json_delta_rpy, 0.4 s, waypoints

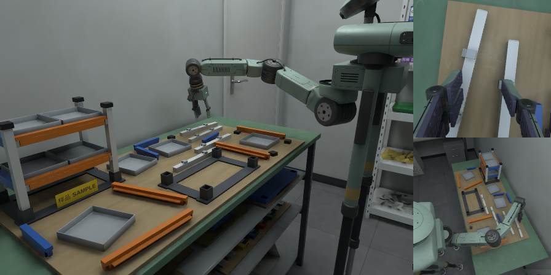R 843 8 108, 3 -32 -95, -99 -12 1, 50. Base. Camera -46 1160 461, 57 -76 -31, -80 -60 -1

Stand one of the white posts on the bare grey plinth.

{"arm": {"position": {"x": 36.3, "y": 34.5, "z": -33.8}, "rotation": {"roll": -1.4, "pitch": -0.6, "yaw": -13.6}}, "base": {"forward": -0.1, "left": 0.0, "turn_left": 0.0}}
